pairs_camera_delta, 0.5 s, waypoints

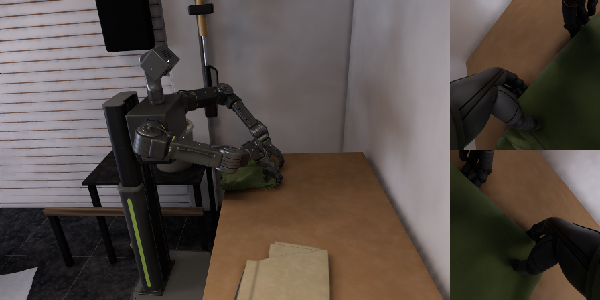R 219 148 1669, -5 90 44, 100 8 -4, 38, tips 13 19 104, 18 67 106, 3 71 105, -10 71 102, -23 73 92. L 248 80 1798, -4 88 46, -96 -16 22, 55, tips 13 -6 105, 17 -74 106, 4 -73 105, -10 -73 102, -23 -74 91. Base. Camera 888, -8 -90 -43

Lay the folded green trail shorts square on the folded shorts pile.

R: position x=-6 y=+2 z=+1 rotation rx=-0.1 ry=+0.0 rz=+0.0 grip=-28 thumb thumb_x=+0 thumb_y=+13 thumb_z=-3 index index_x=+0 index_y=-11 index_z=-2 middle middle_x=+0 middle_y=-13 middle_z=-1 ring ring_x=+0 ring_y=-12 ring_z=+0 little little_x=+0 little_y=-12 little_z=+0 | L: position x=-7 y=+1 z=+3 grip=-16 thumb thumb_x=+0 thumb_y=-8 thumb_z=+0 index index_x=+0 index_y=+8 index_z=+0 middle middle_x=+0 middle_y=+10 middle_z=+0 ring ring_x=+0 ring_y=+9 ring_z=+0 little little_x=+0 little_y=+10 little_z=+0 | base forward=+0 left=+0 turn_left=+0.0
